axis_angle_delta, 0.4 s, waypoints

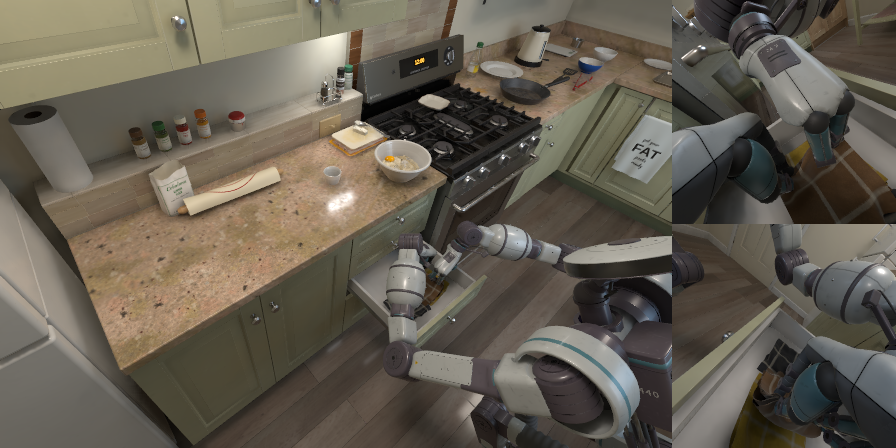R 643 -119 553, 9 1 -100, -3 100 1, 0, tips 20 42 154, 31 62 155, 3 62 155. L 733 -111 551, 1 0 -100, -2 100 0, 0, tips 21 -42 154, 30 -60 154, 7 -62 154. Base. Camera 224 844 1796, 54 -46 -71, -61 -79 4

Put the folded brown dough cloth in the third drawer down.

right position: 0.1 -0.6 -0.4; thumb: 0.5 4.1 -1.8; index: -0.3 -2.4 -1.2; middle: 0.3 -1.3 -0.7
left position: 0.1 -0.6 -0.4; rotation: 0.97 0.02 -0.23 0.4; thumb: 0.5 -3.8 -1.6; index: -0.2 2.2 -1.1; middle: 0.0 1.0 -0.5
base: 0.0 0.0 0.0
